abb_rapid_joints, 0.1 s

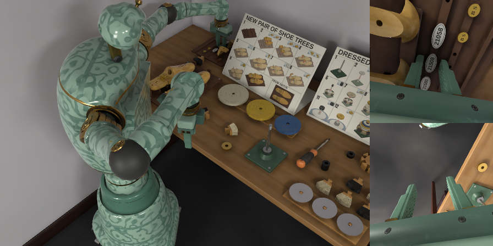R joints 143 49 -107 129 -89 104 -133, 338 -186 1120, -1 0 -100, 7 100 0, 53. L joints 57 80 -57 54 119 -95 54, 381 701 878, 0 -1 -100, -80 60 -1, 28. Torso joints 299. Base. Camera 475 -974 1982, -13 70 -71, 99 13 -6
T_ROB_R: MoveAbsJ [143.4,48.9,-107.1,129.5,-89.1,104.4,-133.5], vmax, fine, tool0;
T_ROB_R: g_MoveTo 52.6;
T_ROB_L: MoveAbsJ [57.3,80.1,-57.0,54.0,119.0,-95.5,53.7], vmax, fine, tool0;
T_ROB_L: g_MoveTo 28.0;
Set_torso [299.0];
Set_base [0.0,0.0,0.0];

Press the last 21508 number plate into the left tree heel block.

T_ROB_L: MoveAbsJ [57.4,80.1,-56.9,54.0,119.0,-95.6,53.8], vmax, fine, tool0;
T_ROB_L: g_MoveTo 8.0;
Set_base [0.1,0.1,0.0];
